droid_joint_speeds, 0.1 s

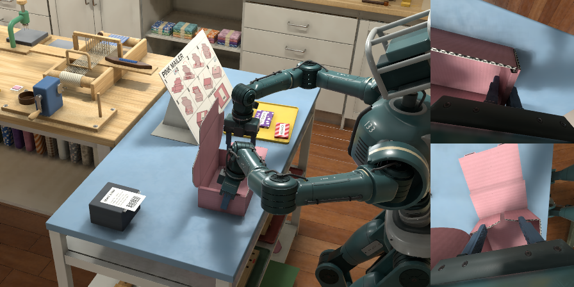R joints 85 25 -83 84 85 -94 -30, 512 -97 84, 0 1 -100, -100 3 0, 68. L joints 95 34 -107 100 80 -69 67, 504 131 34, 22 -3 -98, 2 100 -2, 14. Torso joints 380. Base. Camera 196 1510 1199, 20 -81 -56, -97 -26 3

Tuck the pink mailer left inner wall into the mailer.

[0.00, -0.02, 0.00, -0.04, 0.00, 0.00, -0.02, 0.38, -0.10, 0.00, -0.04, -0.02, -0.09, 0.08, 0.01, 0.92, -0.001, 0.000, 0.000, 0.00]
